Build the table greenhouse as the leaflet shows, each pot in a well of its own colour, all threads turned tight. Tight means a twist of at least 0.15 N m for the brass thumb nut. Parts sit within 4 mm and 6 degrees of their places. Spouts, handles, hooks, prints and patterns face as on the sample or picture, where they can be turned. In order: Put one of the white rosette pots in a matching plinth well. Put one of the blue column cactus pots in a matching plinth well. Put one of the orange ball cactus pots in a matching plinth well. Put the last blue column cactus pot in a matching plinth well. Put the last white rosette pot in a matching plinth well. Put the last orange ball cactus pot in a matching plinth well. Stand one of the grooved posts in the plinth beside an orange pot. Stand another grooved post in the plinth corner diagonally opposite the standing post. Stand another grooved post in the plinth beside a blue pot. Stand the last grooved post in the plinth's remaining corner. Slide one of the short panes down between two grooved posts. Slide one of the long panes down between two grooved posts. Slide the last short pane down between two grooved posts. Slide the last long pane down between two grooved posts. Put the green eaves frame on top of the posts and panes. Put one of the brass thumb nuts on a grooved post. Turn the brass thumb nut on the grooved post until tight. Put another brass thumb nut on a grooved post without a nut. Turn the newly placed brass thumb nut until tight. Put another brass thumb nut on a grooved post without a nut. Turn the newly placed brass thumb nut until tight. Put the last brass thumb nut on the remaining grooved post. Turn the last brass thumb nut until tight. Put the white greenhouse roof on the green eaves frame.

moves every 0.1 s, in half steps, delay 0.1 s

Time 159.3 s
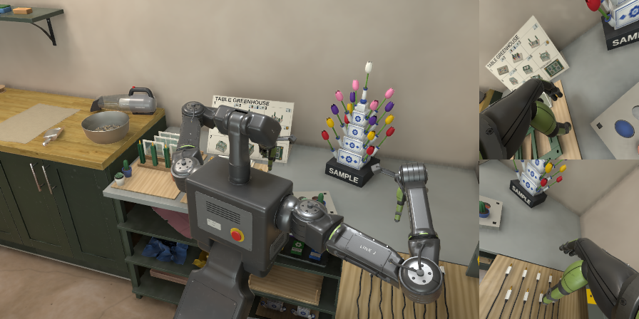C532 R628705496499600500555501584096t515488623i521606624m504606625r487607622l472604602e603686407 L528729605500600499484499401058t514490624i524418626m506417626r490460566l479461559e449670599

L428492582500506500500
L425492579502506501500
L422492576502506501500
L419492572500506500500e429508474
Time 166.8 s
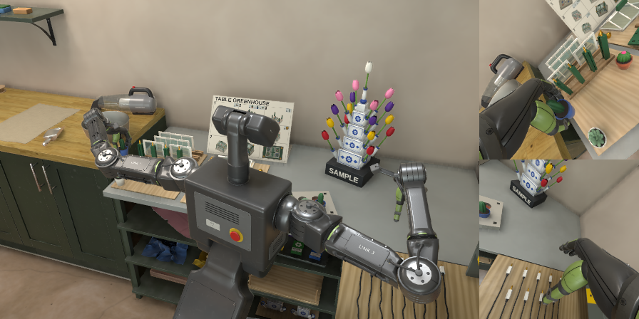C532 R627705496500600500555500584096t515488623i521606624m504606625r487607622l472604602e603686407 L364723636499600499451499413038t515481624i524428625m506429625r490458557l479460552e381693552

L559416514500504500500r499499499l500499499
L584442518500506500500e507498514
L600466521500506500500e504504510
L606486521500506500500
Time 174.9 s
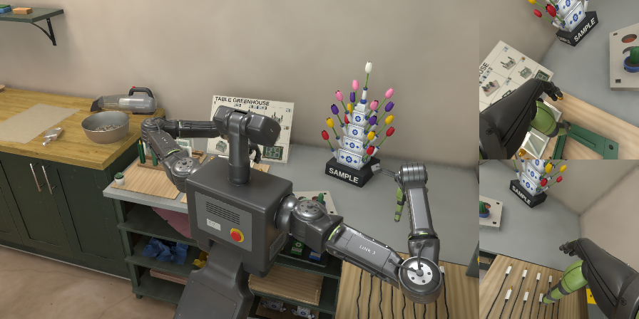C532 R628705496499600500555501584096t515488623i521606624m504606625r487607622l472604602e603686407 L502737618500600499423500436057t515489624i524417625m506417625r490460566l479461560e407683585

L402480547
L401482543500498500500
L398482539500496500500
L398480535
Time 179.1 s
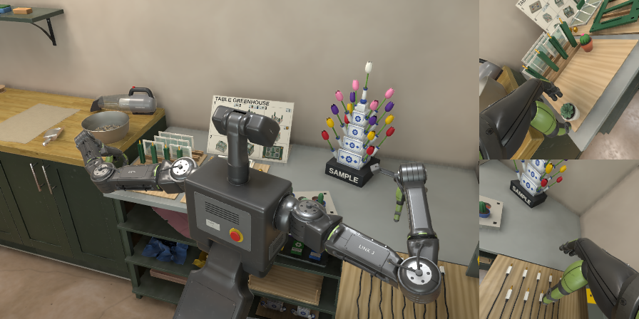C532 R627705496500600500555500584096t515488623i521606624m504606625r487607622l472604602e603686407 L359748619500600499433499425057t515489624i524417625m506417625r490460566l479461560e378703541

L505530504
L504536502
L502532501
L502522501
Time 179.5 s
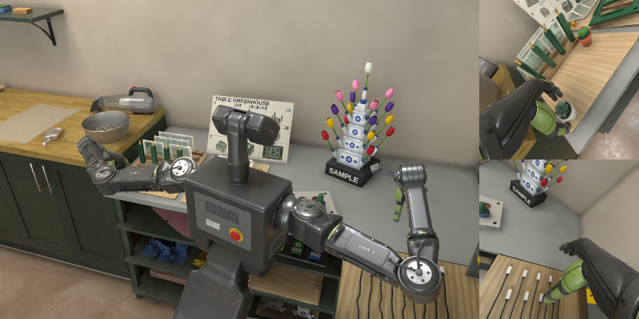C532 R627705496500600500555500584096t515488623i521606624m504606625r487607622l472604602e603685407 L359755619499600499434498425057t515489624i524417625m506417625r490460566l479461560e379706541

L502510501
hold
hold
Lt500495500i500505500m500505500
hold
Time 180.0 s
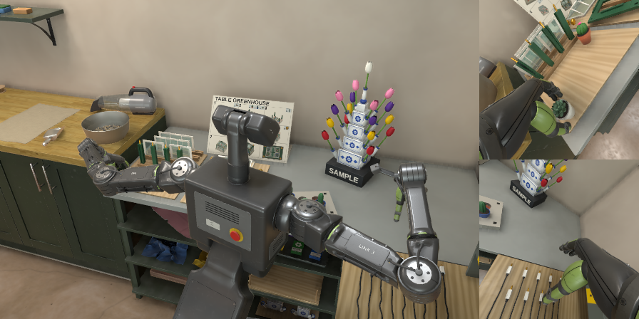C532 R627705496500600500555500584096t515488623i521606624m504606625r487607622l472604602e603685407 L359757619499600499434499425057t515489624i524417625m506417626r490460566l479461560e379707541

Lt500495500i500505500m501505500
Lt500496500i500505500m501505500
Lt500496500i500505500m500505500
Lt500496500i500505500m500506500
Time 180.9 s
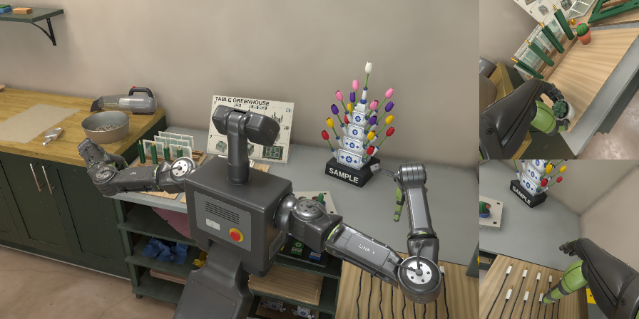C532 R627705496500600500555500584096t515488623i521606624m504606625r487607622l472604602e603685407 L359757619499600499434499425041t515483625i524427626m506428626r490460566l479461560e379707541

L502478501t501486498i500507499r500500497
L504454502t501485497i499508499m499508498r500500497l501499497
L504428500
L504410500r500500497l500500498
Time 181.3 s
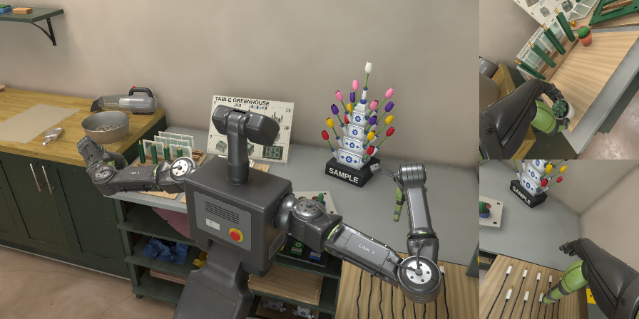C532 R627705496500600500555500584096t515488623i521606624m504606625r487607622l472604602e603685407 L359753619499600499434499425038t515481624i524427625m506428625r490460563l479461556e379705541

L503398499r500500497l500500498
L506394502
L513394505t500485497r500499497l500499498
L525398513
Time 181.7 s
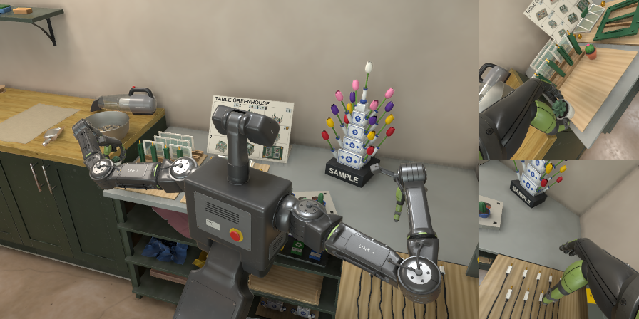C532 R627705496500600500555500584096t515488623i521606624m504606625r487607622l472604602e603685407 L359729619499600499434499425038t515481624i523427626m506428625r490460559l479460553e378697543

L548416525
L574438536i500508498r500499499l500499499
L589462542
L598478546
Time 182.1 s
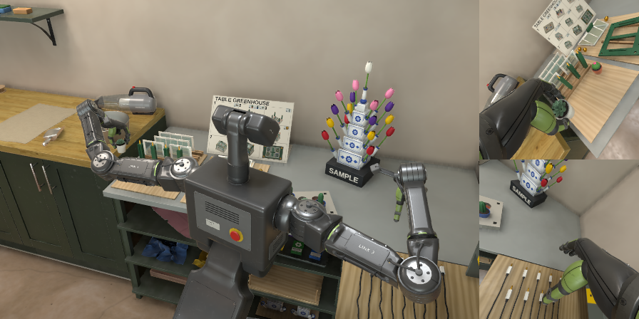C532 R627705496500600500555500584096t515488623i521606624m504606625r487607622l472604602e603685407 L371713625499600499434499425038t515481624i524427625m506428625r490459557l478459551e379693548

L600492545r500499499
L602500541e508502521
L603506539
L602506537
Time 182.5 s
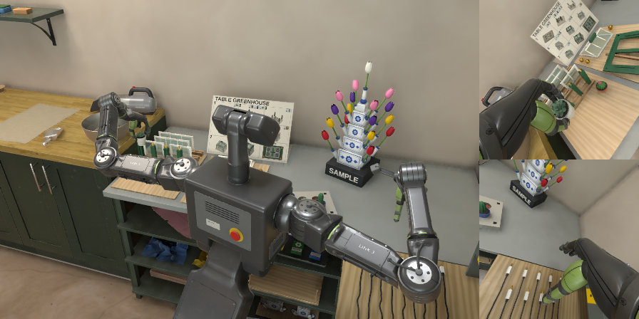C532 R627705496500600500555500584096t515488623i521606624m504606625r487607622l472604602e603685407 L393712635499600499434498425038t515481624i524428625m506428625r490458556l478459551e381693552

L606506532
L606506528
L607506524
L607506519
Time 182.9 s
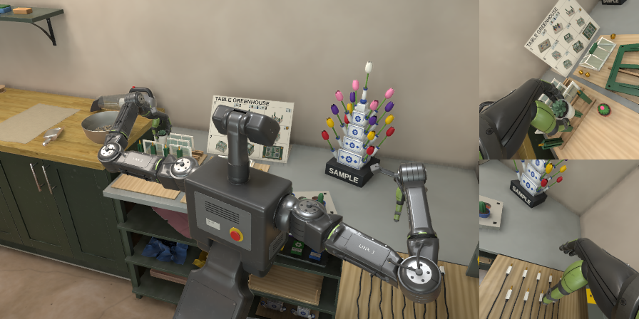C532 R627705496500600500555500584096t515488623i521606624m504606625r487607622l472604602e603685407 L412714641499600499434498425038t515481624i524428625m506428625r490458556l478459551e383690556

L609508514
L608506511
L610506508
L608506502
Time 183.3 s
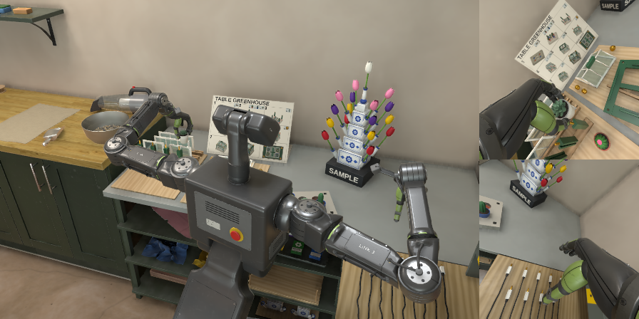C532 R628705496500600500555500584096t515488623i521606624m504606625r487607622l472604602e603685407 L438716644499600499434499425038t515481624i524428625m506428625r490458556l478459551e388687566

L610508497
L610508492
L606506486
L605506484
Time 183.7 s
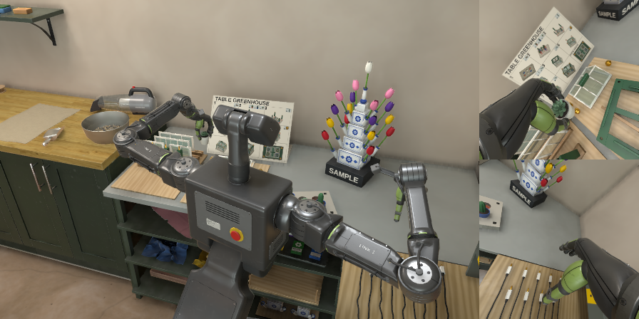C532 R628705496500600500555501584096t515488623i521606624m504606625r487607622l472604602e603685407 L459719644499600499434499425038t515481624i524428625m506428625r490458556l478459551e393685573

L605506477e542484540
L605508473e544478538
L605506468e552482542
L600508464e554490541
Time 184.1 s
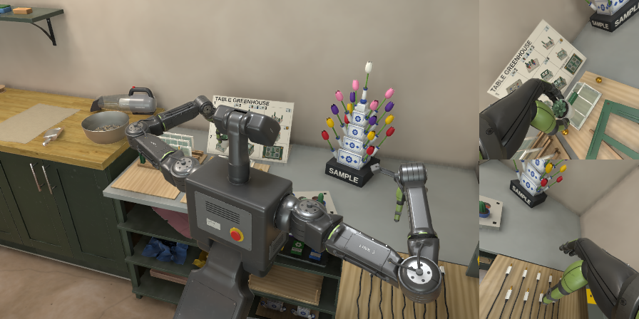C532 R628705496500600500555501584096t515488623i521606624m504606625r487607622l472604602e603686407 L485721638499600499434499425038t515481624i524428625m506428625r490458556l478459551e405681584

L598508459e556486537
L598508455
L595506451
L593506446
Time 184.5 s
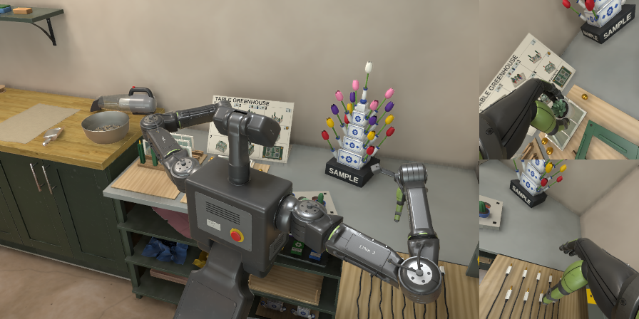C532 R628705496499600500555501584096t515488623i521606624m504606625r487607622l472604602e603686407 L507723629499600500434499425038t515481624i524428625m506428625r490458556l478459551e419678592

L590508443
L589508440
L586506436e582486522
L583506433e582484517
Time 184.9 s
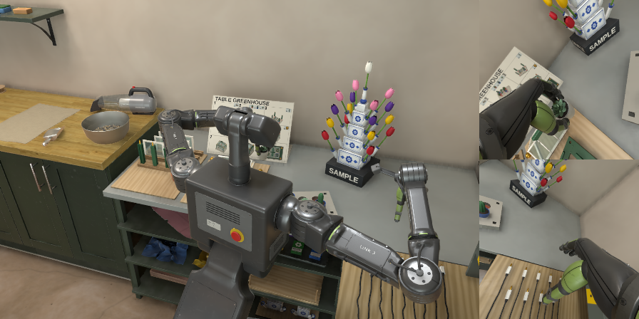C532 R628705496499600500555501584096t515488623i521606624m504606625r487607622l472604602e603686407 L527725617499600500434499425038t515481624i524428625m506428625r490458556l478459551e436676598

L582506430e586486513
L581510428
L576512428
L573516427
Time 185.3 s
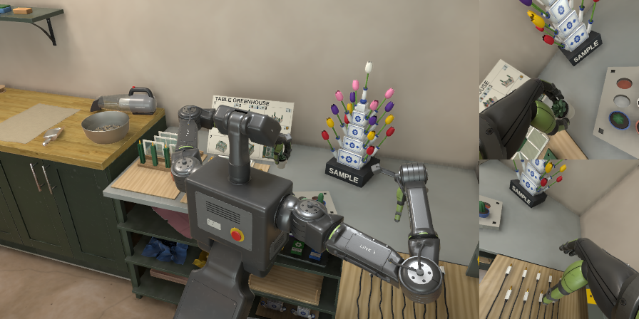C532 R628705496499600500555501584096t515488623i521606624m504606625r487607622l472604602e603686407 L545727602499600500434499425038t515481624i524428625m506428625r490458556l478459551e456674600

L568526427
L560538430e585514488
L549554441e573520487
L535562458
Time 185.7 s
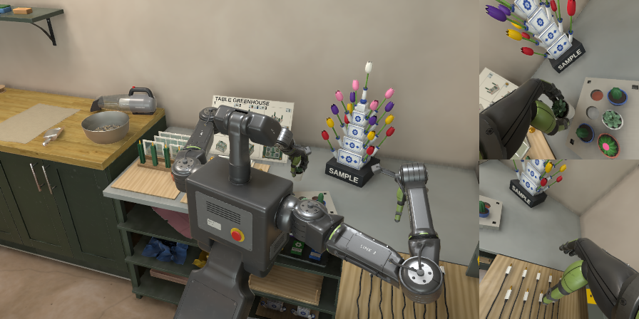C532 R628705496499600500555501584096t515488623i521606624m504606625r487607622l472604602e603685407 L560735586499600500434499425038t515481624i524428625m506428625r490458556l478459551e475677597

L518556477
L505544489
L499522497
L498506499
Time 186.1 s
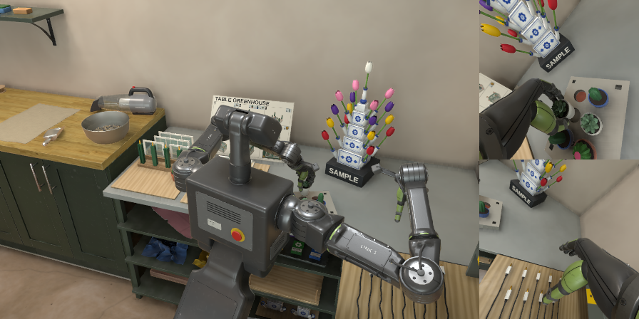C532 R628705496499600500555501584096t515488623i521606624m504606625r487607622l472604602e603685407 L564746581499600500434499425038t515481624i524428625m506428625r490458556l478459551e479683597

L498498499
hold
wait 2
L496496500
L492496499
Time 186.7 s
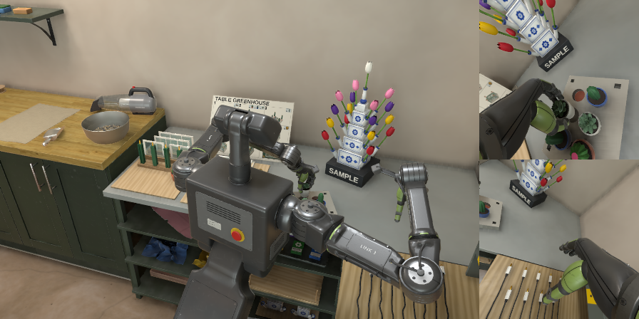C532 R628705496499600500555501584096t515488623i521606624m504606625r487607622l472604602e603685407 L564746581499600500434499425038t515481624i524428625m506428625r490458556l478459551e479683597

hold
hold
L498498499
hold
L498502499
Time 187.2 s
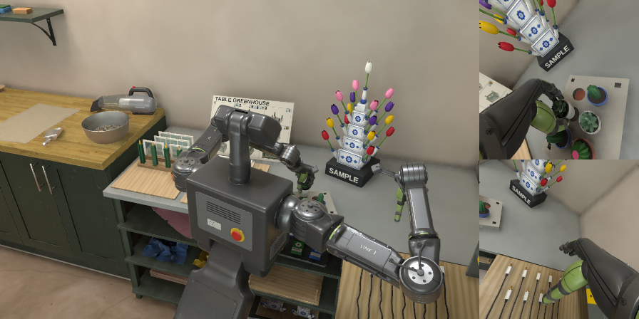C532 R628705496499600500555501584096t515488623i521606624m504606625r487607622l472604602e603685407 L563746581499600500434499425038t515481624i524428625m506428625r490458556l478459551e479683597

L497512501
L496522500
L496530500
L497534501e507518499
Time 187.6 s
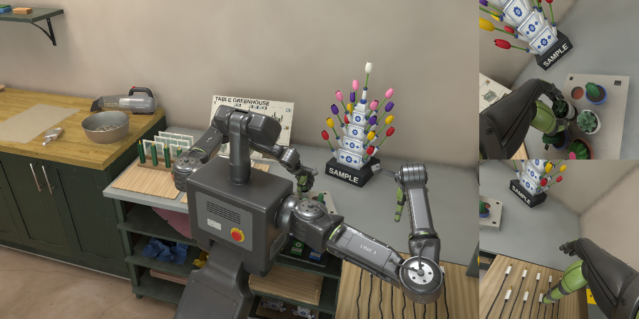C532 R628705496499600500555501584096t515488623i521606624m504606625r487607622l472604602e603685407 L563750581499600500434499425038t515481624i524428625m506428625r490458556l478459551e479685597

L498530499e505512498
L498518499
Li498508498m501507498r499499499l500499500
hold
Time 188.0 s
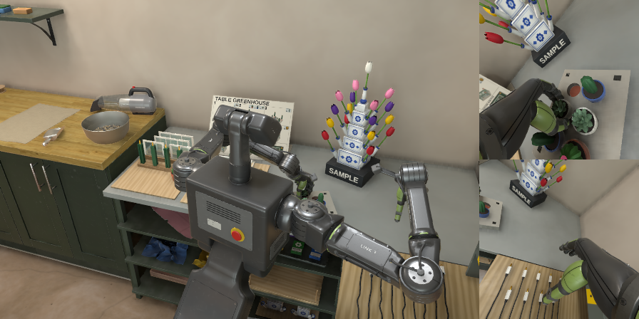C532 R628705496499600500555501584096t515488623i521606624m504606625r487607622l472604602e603685407 L563756581499600500434499425038t515481624i524428625m506428625r490458556l478459551e480688597

hold
L497498501t501491499i499505500m500504499
Lt500498500i500501500m500501500
Lt500502500i501498500m499498500
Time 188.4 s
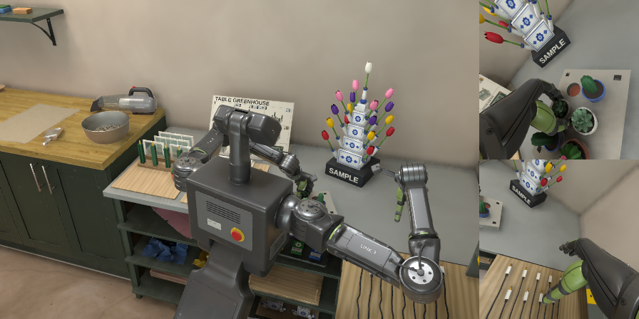C532 R628705496499600500555501584096t515488623i521606624m504606625r487607622l472604602e603685407 L563756582499600500434499425040t515482624i523427625m507428626r489457556l478458551e479688597

Lt500503500i501496500m500496500
Lt500507500i500492500m500490500r500501502l500501501
Lt500507500i500492500m500491500r501503503l500501502
Lt500504500i500495500r501502506l501502505
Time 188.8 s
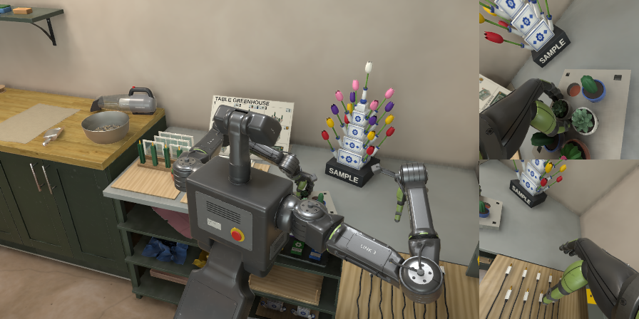C532 R628705496499600500555501584096t515488623i521606624m504606625r487607622l472604602e603685407 L563756582499600500434499425054t514488624i524420625m506419626r490459557l478459552e479688597

Lr500501504l501501503
Ll501502504
Lr500499504l501502503
L498492499
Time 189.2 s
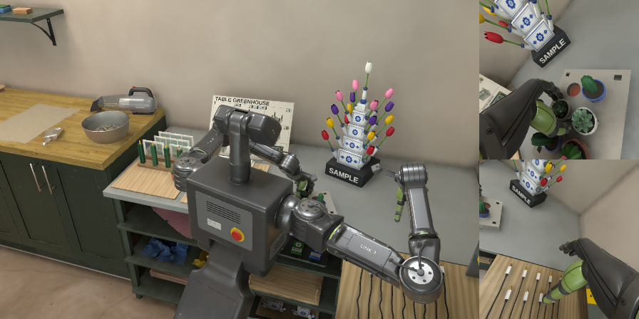C532 R628705496499600500555501584096t515488623i521606624m504606625r487607622l472604602e603685407 L563756582499600500434499425057t514489624i524418625m506417626r490460562l479461557e479688597

L498474499l500500502
L496452500r500500502
L493430501
L484420513500498500500r500501501l500500501e481452503
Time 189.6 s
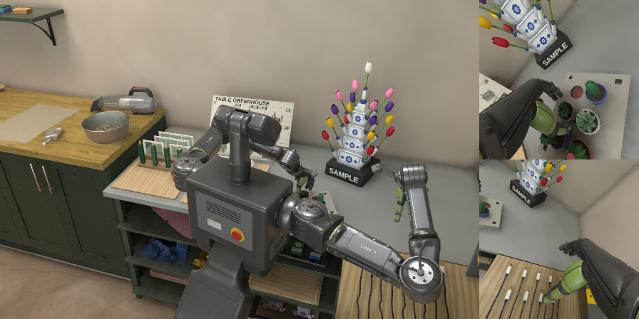C532 R628705496499600500555501584096t515488623i521606624m504606625r487607622l472604602e603685407 L563747582499600500434499425057t514489624i524418625m506417626r490459566l479461559e478684597

L466418529500492500500e463448506
L448426545500488500500
L432444558500484500500
L425462564500482500500
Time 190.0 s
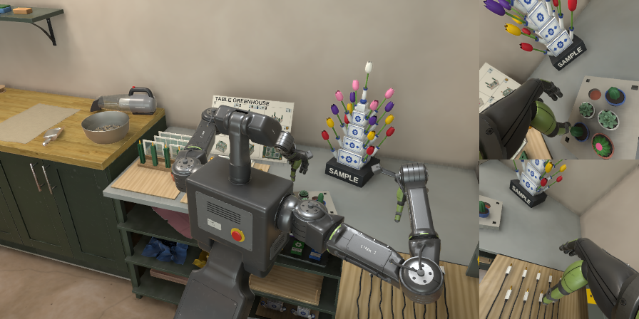C532 R628705496499600500555501584096t515488623i521606624m504606625r487607622l472604602e603685407 L553732591499600500440500420057t514489624i524418625m506417626r490460566l478461560e466675599

L421478564500480500500e421488506
L420484561500480500500
L415490557500480500500
L411490556500480500500
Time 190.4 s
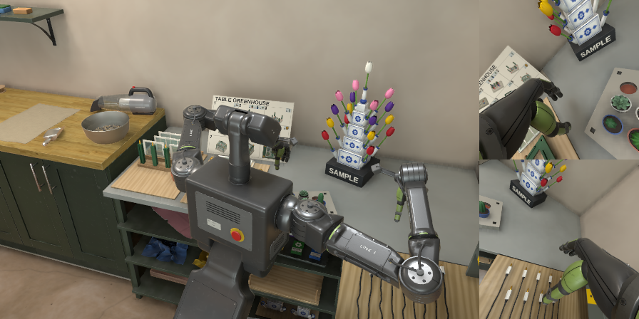C532 R628705496499600500555501584096t515488623i521606624m504606625r487607622l472604602e603686407 L536729604500600500453500412057t514489624i524418625m506417626r490460566l478461560e449674600

L407490556499478502500e420502490
L406492551499478502500e419502485
L403492548500480500500e415504479
L401492545500480500500e420506474
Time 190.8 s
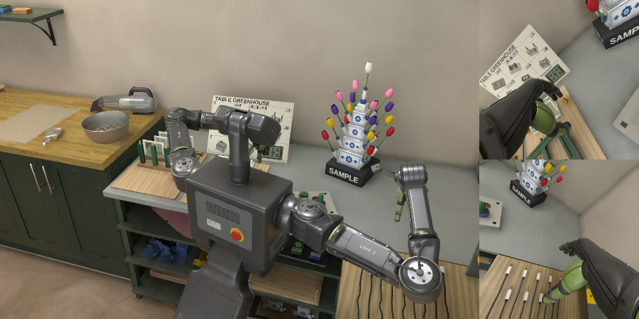C532 R628705496499600500555501584096t515488623i521606624m504606625r487607622l472604602e603686407 L516727616500600499468499405057t514489624i524418625m506417626r490460566l478461560e430675596

L401490538500478500500e421508471
L397492537500478500500e425512466
L397492532502480501500e425514462
L395492527500478500500
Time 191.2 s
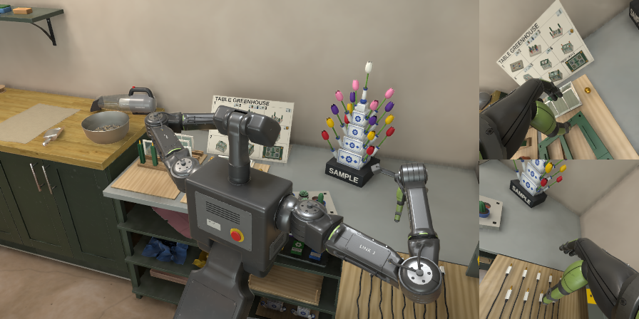C532 R628705496499600500555501584096t515488623i521606624m504606625r487607622l472604602e603686407 L494725624500600499483499401057t514489624i524418625m506417626r490460566l478461560e413678589

L397490523500478500500
L396492519499480502500
L396492514499480502500
L393492511500478500500
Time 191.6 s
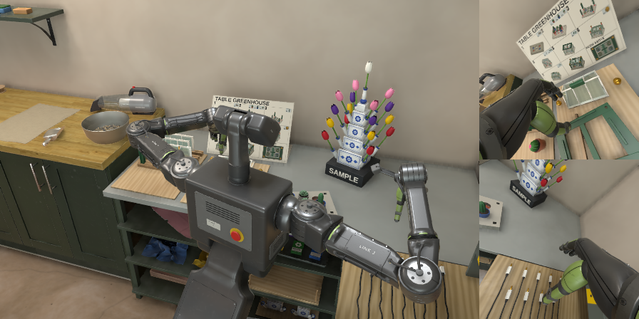C532 R628705496499600500555501584096t515488623i521606624m504606625r487607622l472604602e603686407 L474724627500600499497499400057t514489624i524418625m506417626r490460566l478461560e402681581

L393492507502478501500
L394492503500480500500
L393494500500480500500
L393498496499480502500
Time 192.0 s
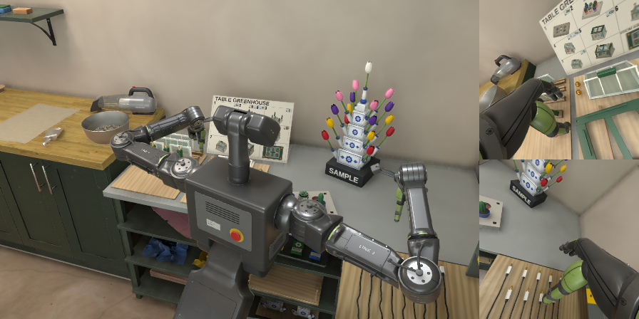C532 R628705496499600500555501584096t515488623i521606624m504606625r487607622l472604602e603686407 L448722629500600499514499401057t514489624i524418625m506417626r490460566l478461560e387688565

L395508492499480502500
L402524491500482500500e468532432
L413546489500484500500e474532434
L432564491499486502500e479522443
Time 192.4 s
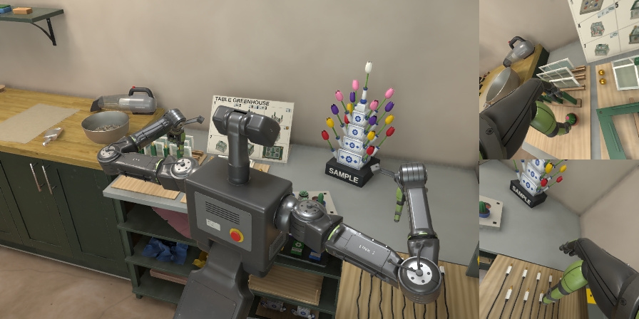C532 R628705496500600500555500584096t515488623i521606624m504606625r487607622l472604602e603686407 L427728626500600499528499404057t514489624i524418625m506417626r490460566l478461560e380694550

L461576494e488510462
L483576499
L497560501500498500500
L502542501
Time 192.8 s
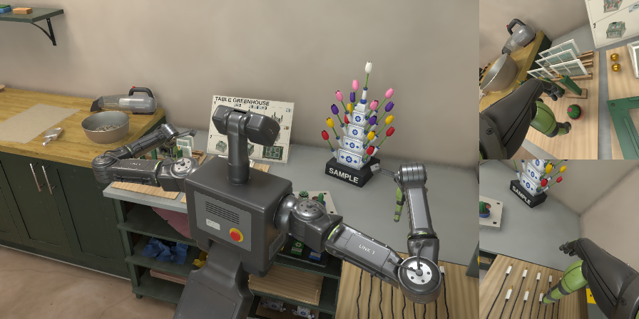C532 R628705496500600500555500584096t515488623i521606624m504606625r487607622l472604602e603685407 L421743625500600499531499405057t514489624i524418625m506417626r490460566l478461560e378695545

L502520501
hold
hold
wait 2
L503498503
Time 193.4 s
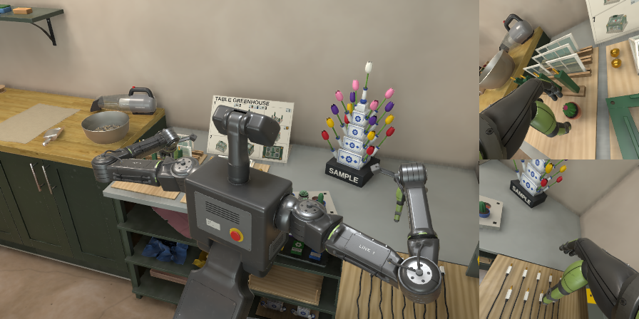C532 R628705496500600500555500584096t515488623i521606624m504606625r487607622l472604602e603685407 L421745625500600499532499405057t514489624i524418625m506417626r490460566l478461560e378695545

L505498504
L506500502
hold
hold
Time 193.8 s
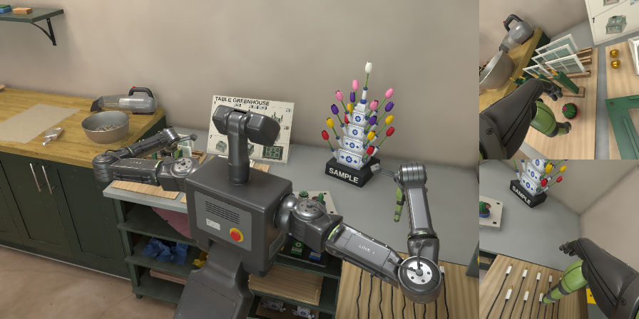C532 R628705496500600500555500584096t515488623i521606624m504606625r487607622l472604602e603685407 L422745626500600499532499405057t514489624i524418625m506417626r490460566l478461560e378695545

L500512504
L501526507502502501500
L501538507
L500544504
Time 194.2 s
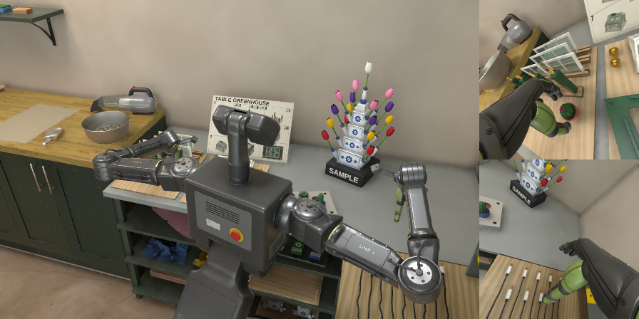C532 R628705496500600500555500584096t515488623i521606624m504606625r487607622l472604602e603685407 L422751626500600500531500405057t514489624i524418625m506417626r490460566l478461560e379694546

L501538503
L502530501
L502516501e500506500
hold
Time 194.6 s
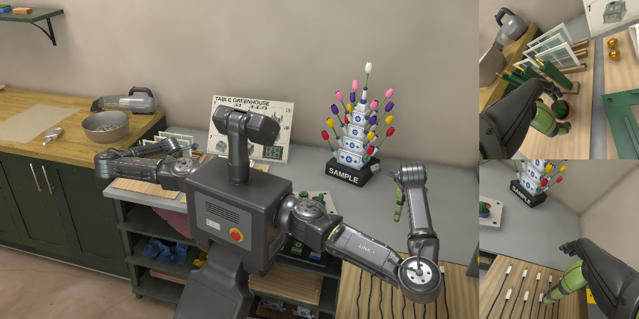C532 R628705496500600500555500584096t515488623i521606624m504606625r487607622l472604602e603685407 L422757627500600500531500405057t514489624i524418625m506417626r490460566l478461560e379694547

hold
L500500500
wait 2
Lt501495500i500505500m500505500
hold
Lt500495500i500505500m500505500
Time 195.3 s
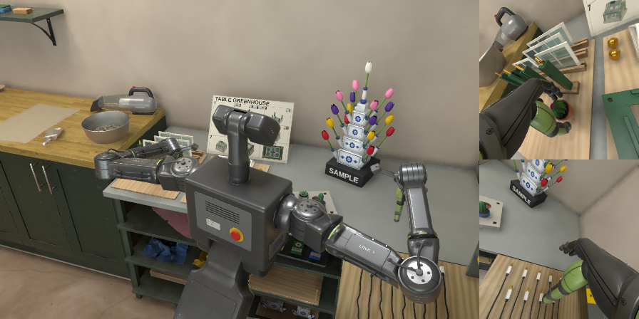C532 R628705496500600500555500584096t515488623i521606624m504606625r487607622l472604602e603685407 L422757627500600500531500405055t515488624i524419625m506418626r490460566l478461560e379694547

Lt500496500i500505500m500506500
Lt500496500i500505500m500506500
Lt500496500i500505500m500506500
Lt500496500i500505500m500506500
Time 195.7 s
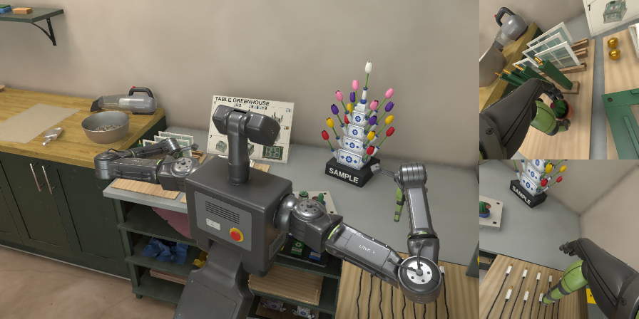C532 R628705496500600500555500584096t515488623i521606624m504606625r487607622l472604602e603685407 L422757627500600500531500405041t515483625i524426625m506427626r490460566l478461560e379694547

Lt500498500i500501500m500501500
Lt501492498i499503499m500503498r500500498l501499499
Lt501486498i499505499m500505498r500500497l501500497
L500488500t501485497i499507498m500507497l501500497
L500468500t501485498i499508499m500508498r500500497l501500497
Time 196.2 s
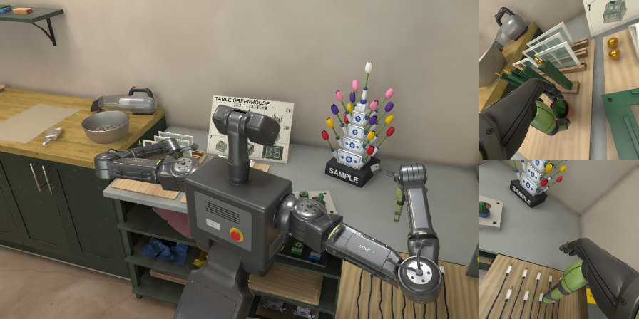C532 R628705496500600500555500584096t515488623i521606624m504606625r487607622l472604602e603685407 L422757627500600500531500405039t515481624i524427625m506428625r490460564l479461558e379694547

L502446501r500500497l501500497
L502424501t501485497
L504406500r500500497l500500498
L508396501e505504513
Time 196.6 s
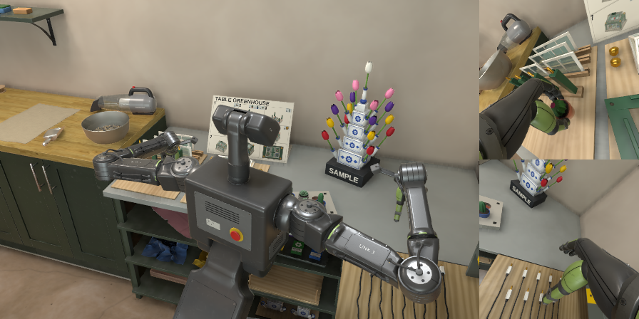C532 R628705496500600500555500584096t515488623i521606624m504606625r487607622l472604602e603685407 L422744627500600500531500405038t515481624i524428626m506429625r491460561l480461555e379694546

L526402505499504502500t500485497i499508498r499500497l500499498
L555416508499510502500
L582438511500514500500
L599464514500516500500t501485497r500499499l500499499
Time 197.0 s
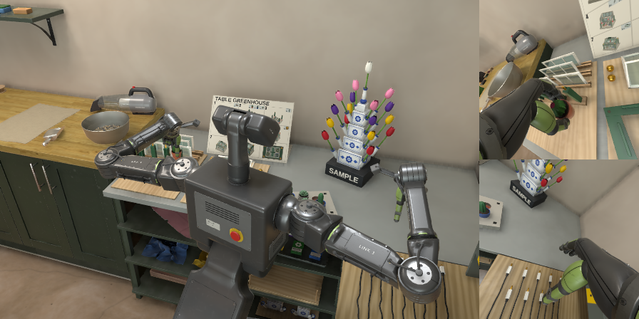C532 R627705496500600500555500584096t515488623i521606624m504606625r487607622l472604602e603685407 L430725628499600500526500404038t515481624i524428625m506428625r490460558l479460552e382692555

L606484512500518500500
L606498510500520500500
L608504507500520500500r500499499l500499499
L606508502501518498500
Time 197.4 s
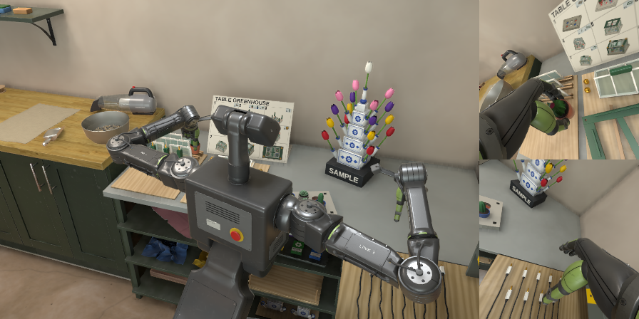C532 R628705496500600500555500584096t515488623i521606624m504606625r487607622l472604602e603685407 L453722630499600500513500401038t515481624i524428625m506428625r490459557l479459552e391686570

L606508497501518498500
L606506495500520500500r500498499e558476557
L608506492500520500500e563474555
L608506487501520498500e569476551
